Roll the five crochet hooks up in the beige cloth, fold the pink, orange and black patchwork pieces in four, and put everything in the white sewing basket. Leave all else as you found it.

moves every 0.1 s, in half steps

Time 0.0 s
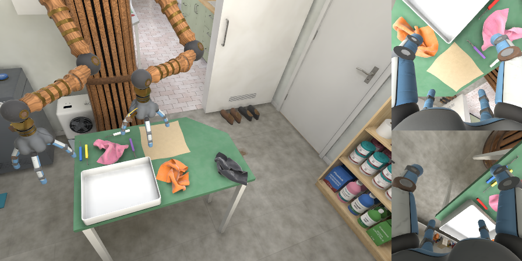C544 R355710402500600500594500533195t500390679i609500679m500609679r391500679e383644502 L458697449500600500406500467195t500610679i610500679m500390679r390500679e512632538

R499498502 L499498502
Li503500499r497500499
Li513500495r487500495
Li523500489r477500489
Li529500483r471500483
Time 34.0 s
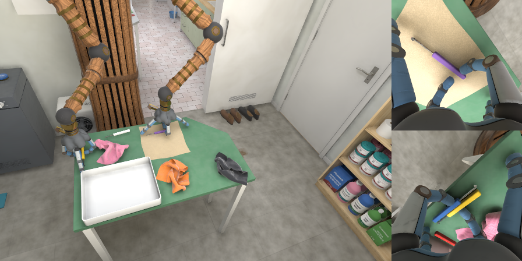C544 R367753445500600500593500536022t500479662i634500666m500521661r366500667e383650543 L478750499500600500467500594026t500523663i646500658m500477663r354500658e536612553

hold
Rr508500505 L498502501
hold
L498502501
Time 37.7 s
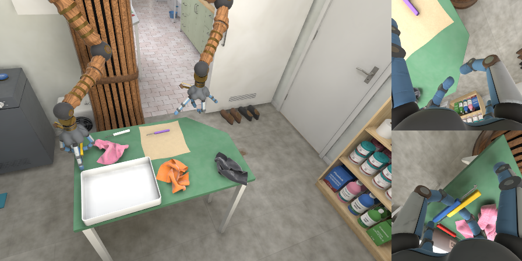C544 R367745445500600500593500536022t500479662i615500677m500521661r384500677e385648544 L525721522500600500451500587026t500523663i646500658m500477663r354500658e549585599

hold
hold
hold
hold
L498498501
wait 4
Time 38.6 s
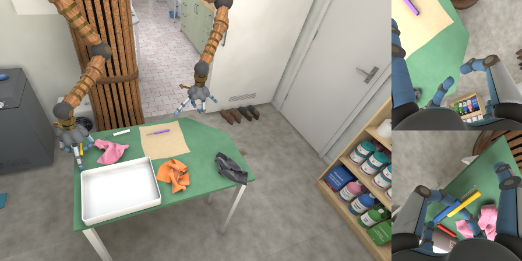C544 R367745445500600500593500536022t500479662i615500677m500521661r384500677e385649544 L525721522500600500451500587026t500523663i646500658m500477663r354500658e549585599

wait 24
Rt500504498
hold
hold
hold
hold
hold
hold
hold
hold
hold
hold
hold
hold
hold
hold
hold
hold
hold
hold
hold
hold
hold
hold
Rm500495498
R499498502
R501492502 L501498502
R501490502m500494497
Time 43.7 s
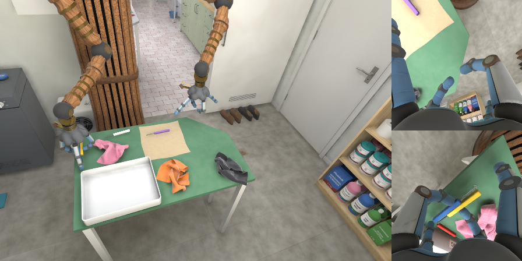C544 R367744445500600500593500536022t500479662i615500677m500521662r384500677e385648545 L525721522500600500451500587026t500523663i646500658m500477663r354500658e549585599

hold
Rt500504498m500494496
hold
hold
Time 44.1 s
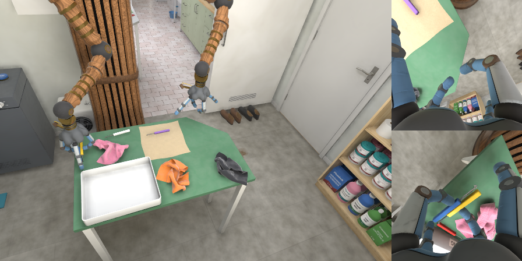C544 R368743445500600500593500536022t500479662i615500677m500521662r384500677e386648545 L525721522500600500451500587026t500523663i646500658m500477663r354500658e549585599

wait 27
Rm500494496
hold
hold
hold
hold
hold
hold
hold
hold
hold
hold
hold
hold
hold
hold
hold
hold
R499492502 L501498502
R501484502 L502498501
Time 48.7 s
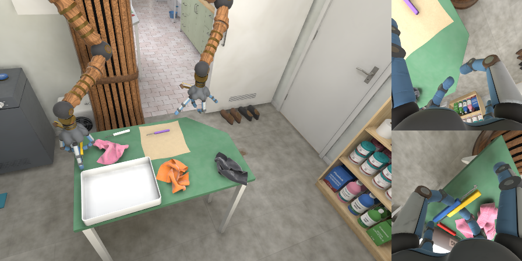C544 R368743445500600500593500536022t500479662i615500677m500521662r384500677e386648545 L525721522500600500451500587026t500523663i646500658m500477663r354500658e549585599

R503472503500502500500 L507498502
R503462505500504500500 L511498501
R505456505500504500500 L515498502
R510456508500506500500 L515498502
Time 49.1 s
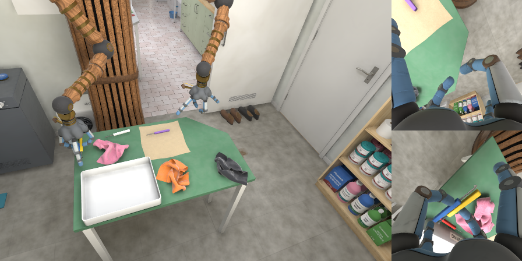C544 R369735446500600500594500534022t500479662i615500677m500521662r384500677e388646547 L528721522500600500451500587026t500523663i646500658m500477663r354500658e550584599

R524466512500512500500 L513498503
R538478519500518500500m500494497 L511496503
R554488525500524500500 L511496503
R564496530500530500500 L511498503
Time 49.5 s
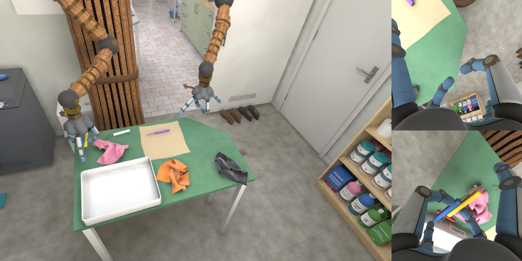C544 R376730449500600500597500524022t500479662i615500677m500521662r384500677e396641551 L531721522500600500451500587026t500523663i646500658m500477663r354500658e550583600

R569500533500532500500 L509500504
R571500533500532500500e555450518 L509498504
R571500533500532500500 L509498504
R571500533500532500500m500493496 L509498502
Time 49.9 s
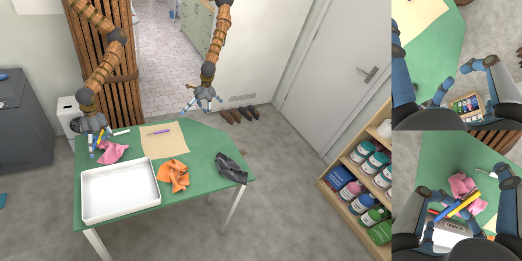C544 R393730457500600500600500497022t500479662i615500677m500521662r384500677e407631556 L534721523500600500451500587026t500523663i646500658m500477663r354500658e550582600

R569498533500532500500 L507498502
R569498533502534499500 L509496504
R571500533502534499500 L510498506
R570500531500532500500e538452510 L509498504
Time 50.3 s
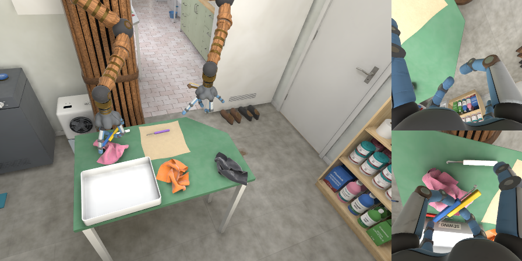C544 R409730464500600500596500471022t500479662i615500677m500521662r384500677e416621560 L537721523500600500451500587026t500523663i646500658m500477663r354500658e550581600

R571500533500532500500e536450511 L509498504
R571498533499532498500e532454510 L509498504
R571498533499532498500e527456509 L509498504
R569500531500532500500e524460506 L509498504
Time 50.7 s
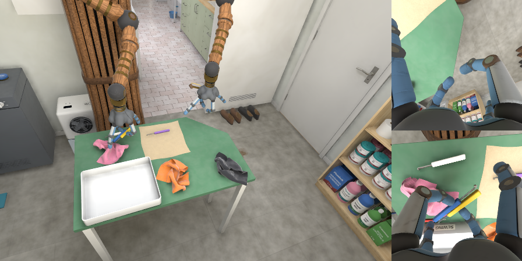C544 R423731470500600500587500451022t500479662i615500677m500521662r384500677e422611562 L539721524500600500451500587026t500523663i646500658m500477663r354500658e550580600

R571500533500532500500e523462502 L509496504
R569500533500532500500e521464503 L509498504
R571498533500532500500e519466501 L511498503
R571498533500532500500e516470500 L509498504
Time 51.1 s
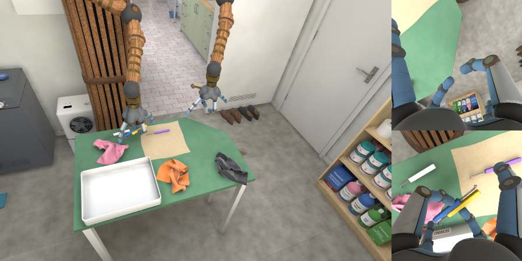C544 R441731478500600500570500429022t500479662i615500677m500521662r385500677e427603563 L542721524500600500451500587026t500523663i646500658m500477663r354500658e551580601

R569500531500532500500e514474498 L509496504
R567500532499532498500e513478494 L507498504
R562506529499528498500 L505498503
R557510526500522500500 L502498501
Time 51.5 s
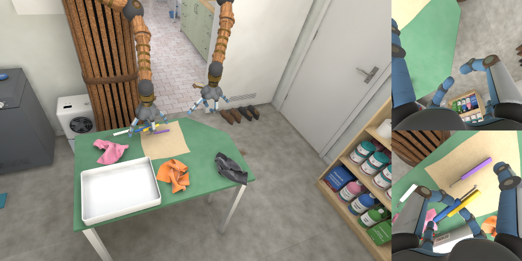C544 R457732484500600500552500414022t500479662i615500677m500521662r385500677e430598563 L545721525500600500451500587026t500523663i646500658m500477663r354500658e551579601

R549518522500518500500
R545522521499514498500
R541524520499512498500 L499498502
R539524521499510498500
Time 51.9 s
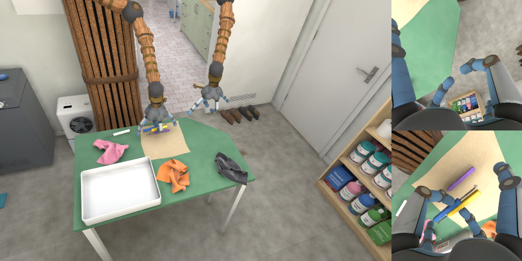C544 R466736488499600500542500409022t500479662i615500677m500521662r385500677e429600560 L545721525500600500451500587026t500523663i646500658m500477663r354500658e551579601

R534524518499508498500e500516475
R527524516501508498500 L496498501
R517522510
R507520504500502500500
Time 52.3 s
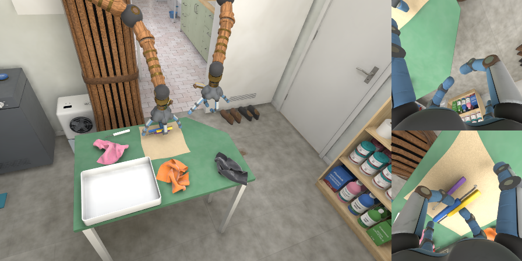C544 R474743492500600500536500407022t500479662i615500677m500521662r385500677e428603556 L545721525500600500451500587026t500523663i646500658m500477663r354500658e551579601

R501520502
R498520501499500498500
R496518501
R496516501
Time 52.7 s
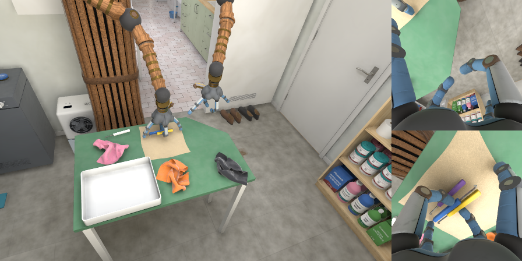C544 R474747492500600500536500407022t500479662i615500677m500521662r385500677e427607554 L545721525500600500451500587026t500523663i646500658m500477663r354500658e551579601

R498512501
R498506501
hold
hold
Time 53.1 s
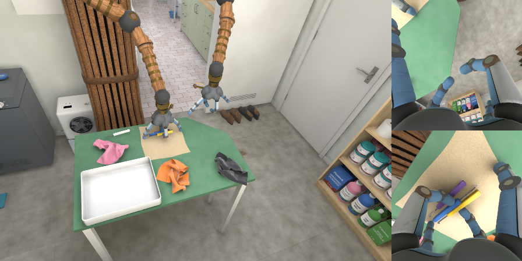C544 R474749492500600500536500407022t500479662i615500677m500521662r385500677e426609552 L545721525500600500451500587026t500523663i646500658m500477663r354500658e551579601

hold
hold
hold
L496496501
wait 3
R497498503
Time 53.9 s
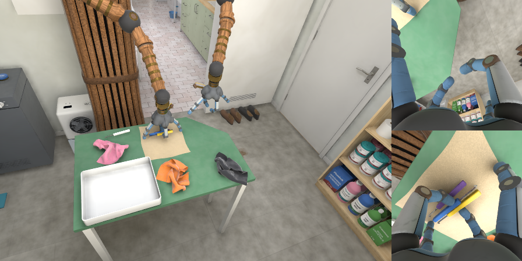C544 R474749492500600500536500407022t500479662i615500677m500521662r385500677e426609553 L545721525500600500451500587026t500523663i646500658m500477663r354500658e551579601

hold
R495500505
R495502505
hold
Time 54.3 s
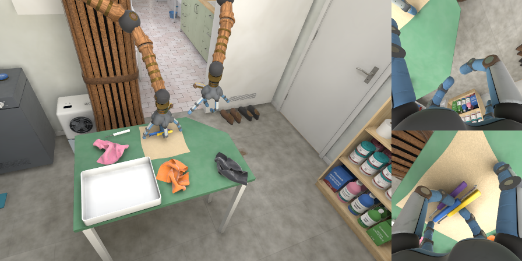C544 R474750492500600500536500407022t500479662i615500677m500521662r384500677e426609553 L545721525500600500451500587026t500523663i646500658m500477663r354500658e551579601

R495502503
hold
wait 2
Rt500503498i503500499m500495497r498499499
Rt500498499i513500493m500500498r486499493
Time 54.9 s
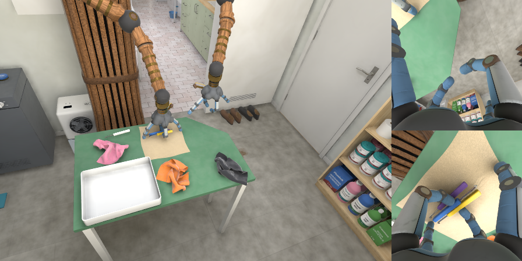C544 R474750493500600500536500407022t500479662i617500676m500521662r383500677e426609553 L545721525500600500451500587026t500523663i646500658m500477663r354500658e551579601

Rt500493500i521500488m500507500r476499486
Rt500492501i527500482m500509501r478500486
Rt500493501m500509501r482500486
Rm500504501
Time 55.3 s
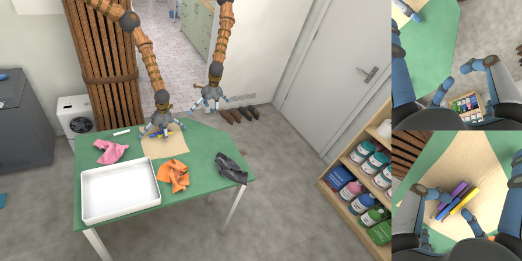C544 R474750493500600500536500407039t500471663i644500659m500530663r358500661e426609553 L545721525500600500451500587026t500523663i646500658m500477663r354500658e551579601

Rr494500495
hold
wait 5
Rt500499501
hold
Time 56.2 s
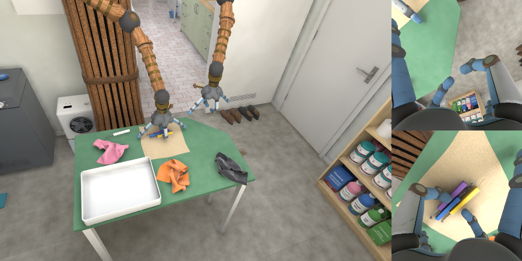C544 R474750493500600500536500407040t500470663i646500658m500530663r354500658e426609553 L545721525500600500451500587026t500523663i646500658m500477663r354500658e551579601

hold
hold
R499500502
R499498502t500505500m500495500
R496492501t500505500
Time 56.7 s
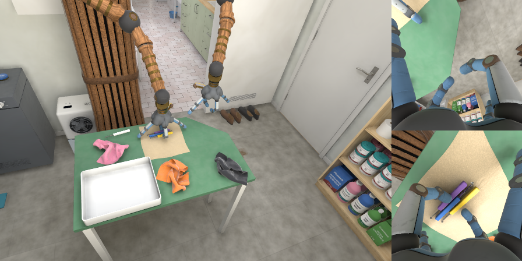C544 R474750493500600500536500407036t500472663i646500658m500528663r354500658e426609553 L545721525500600500451500587026t500523663i646500658m500477663r354500658e551579601

R496486501t500505500m500495500
R496478501t500502499i499500501m500497498r501500501
R496472501t500504498i494500505m500494497r504500504e512480505
R496468499t500501500i501500500m500499500r500501500
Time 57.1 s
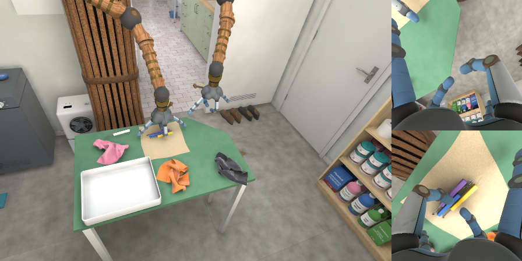C544 R474746493500600500536500407028t500476662i644500659m500524662r355500658e427606556 L545721525500600500451500587026t500523663i646500658m500477663r354500658e551579601

R487470499r499500499
R475474500m500502502
R456478499500498500500 L496498501
R441480497500496500500
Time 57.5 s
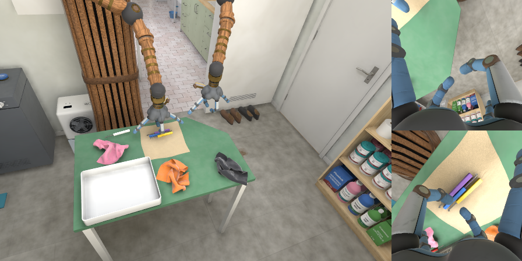C544 R467740492501600500537500407028t500476663i646500658m500524663r354500658e428601561 L545721525500600500451500587026t500523663i646500658m500477663r354500658e551579601

R431482498500496500500e500486525
R427486499501496502500e499488521
R427486497501496502500e497494519
R427486497501496502500e494498522
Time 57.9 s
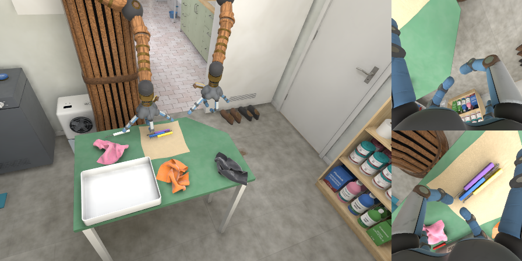C544 R452737491501600500540500408028t500476663i646500657m500524663r354500658e428599567 L545721525500600500451500587026t500523663i646500658m500477663r354500658e551579601

R425486498500496500500e495498520
R425486498500496500500
R425486498501496502500
R427486497501496502500
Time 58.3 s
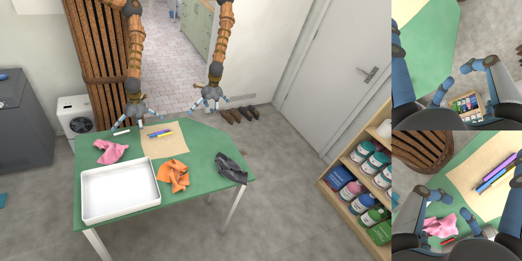C544 R436734490501600500543500410028t500476663i646500657m500524663r354500658e426599571 L545721525500600500451500587026t500523663i646500658m500477663r354500658e551579601

R429490498500496500500
R433496497500496500500
R437504498
R442510499501498502500e490516501
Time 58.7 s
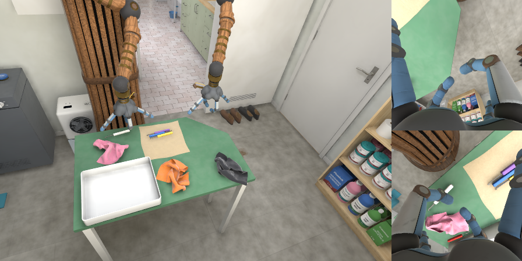C544 R422734490501600500545500411028t500476663i646500657m500524663r354500658e423602574 L545721525500600500451500587026t500523663i646500658m500477663r354500658e551579601

R444512499e491516498
R446512498500498500500e488518501
R450514499500496500500e486522502
R459518501e487520499
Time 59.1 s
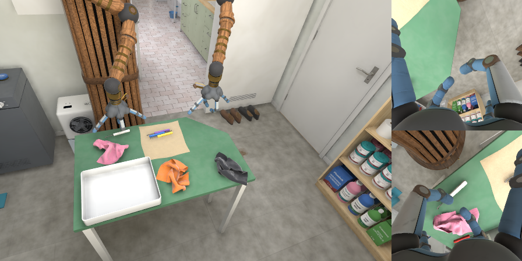C544 R413736489500600500547500412028t500476663i646500657m500524663r354500658e420607574 L545721525500600500451500587026t500523663i646500658m500477663r354500658e551579601

R469520500e491518496
R484524500e492516494
R492526500e494514493
R496526501e495512491
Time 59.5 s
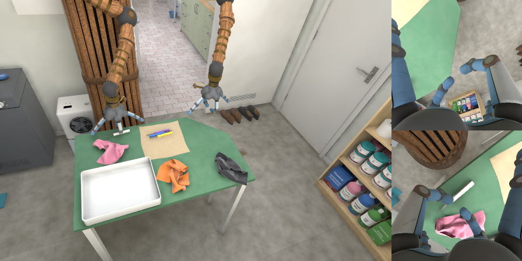C544 R409742489500600500547500412028t500476663i646500657m500524663r354500658e418611573 L545721525500600500451500587026t500523663i646500658m500477663r354500658e551579601

R496522501
R498514501
R499508502
hold
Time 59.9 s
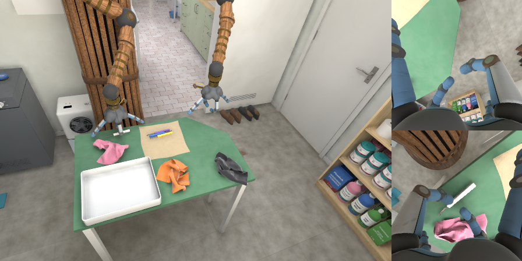C544 R409746489500600501547501412028t500476663i646500657m500524663r354500658e417613572 L545721525500600500451500587026t500523663i646500658m500477663r354500658e551579601

hold
hold
R498502501
R498506501
R496510501
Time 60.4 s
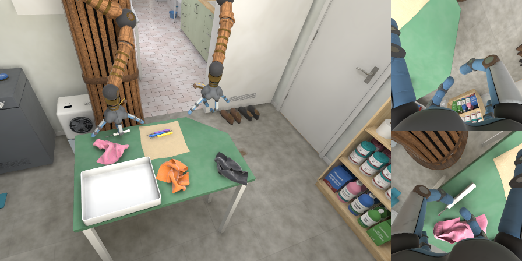C544 R409746489500600500547500412028t500476663i646500657m500524663r354500658e417613572 L545721525500600500451500587026t500523663i646500658m500477663r354500658e551579601

R496514501
R497518503
R499520502
R499518502
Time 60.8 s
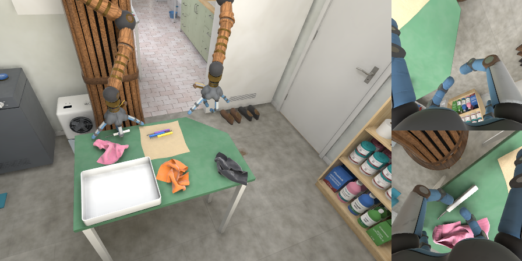C544 R408750489500600500547500412028t500476663i646500657m500524663r354500658e416616570 L545721525500600500451500587026t500523663i646500658m500477663r354500658e551579601

R499514502
R496510501
R496508501
R498506501
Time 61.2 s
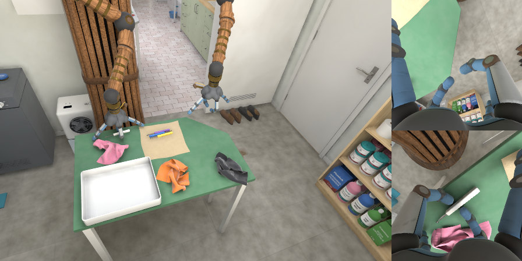C544 R408753489500600500547500412028t500476663i646500657m500524663r354500658e415617570 L545721525500600500451500587026t500523663i646500658m500477663r354500658e551579601

R498504501
Rm500501500
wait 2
Rt500504501m500496501
hold
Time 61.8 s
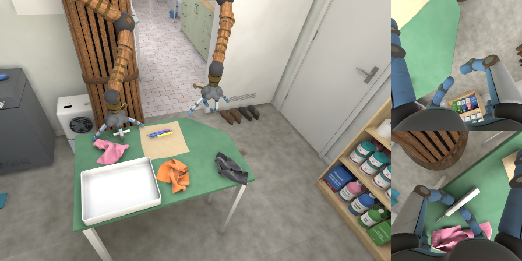C544 R408753489500600500547500412024t500478663i646500657m500522662r354500658e415617569 L545721525500600500451500587026t500523663i646500658m500477663r354500658e551579601

Rt500504501
Rt500505500m500495500
Rt500505500m500495500
Rt500505500m500495500
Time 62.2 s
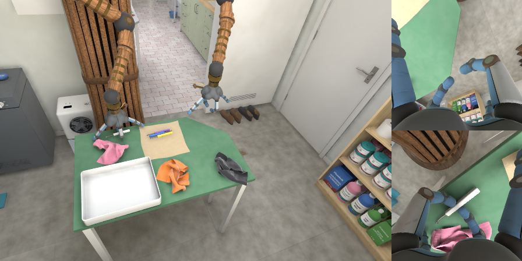C544 R408753489500600500547500412013t500484663i646500657m500517662r354500658e415617569 L545721525500600500451500587026t500523663i646500658m500477663r354500658e551579601

Rt500505500m500496500
Rt500500499m500499500
Rt500501498i497500503m500496497r503500502
Rt500503497i492500506m500493495r507500506
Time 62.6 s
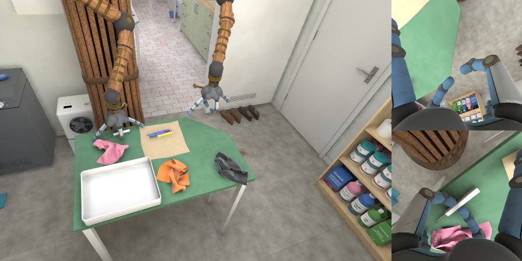C544 R408753489500600500547500412010t500485662i646500658m500515662r355500658e415617569 L545721525500600500451500587026t500523663i646500658m500477663r354500658e551579601

Rm500494495r508500506
Ri492500506m500495497r508500506
Ri492500506m500494497r508500506
Rr508500506
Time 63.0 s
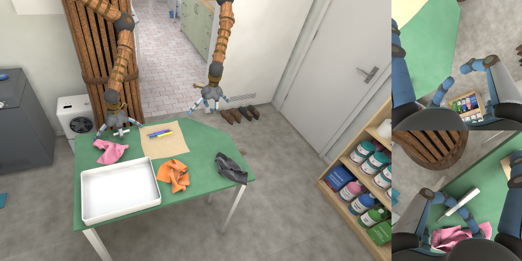C544 R408753489500600500547500412009t500486662i639500663m500514662r362500664e415617569 L545721525500600500451500587026t500523663i646500658m500477663r354500658e551579601

Ri492500506m500494496r508500506
hold
Rt500504497i492500505r508500506
hold
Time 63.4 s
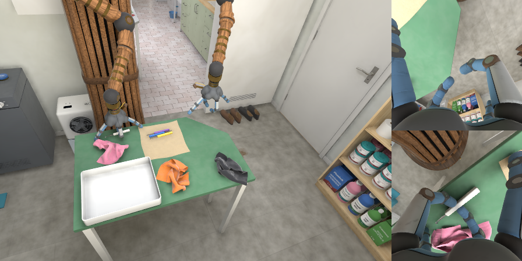C544 R408753489500600500547500412009t500486662i637500665m500514662r363500665e415617569 L545721525500600500451500587026t500523663i646500658m500477663r354500658e551579601

hold
Ri492500505
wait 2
R499502502
R499498502i492500505r508500506
